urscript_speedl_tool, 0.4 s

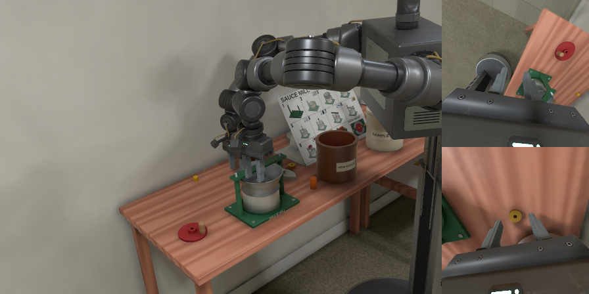R -26 861 1595, 0 100 0, -60 0 80, 56. L 27 625 1108, 0 100 0, -72 0 70, 33. Base. Camera 1707, -5 43 90, 99 11 0

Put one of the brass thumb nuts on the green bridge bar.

speedl(in_tool([0.000, 0.001, 0.009, 0.00, 0.00, 0.00]), a=5) # right
rq_move(126) # right
speedl(in_tool([0.000, 0.000, 0.000, 0.00, 0.00, 0.00]), a=5) # left
rq_move(178) # left
set_base([0.000, 0.000, 0.000])
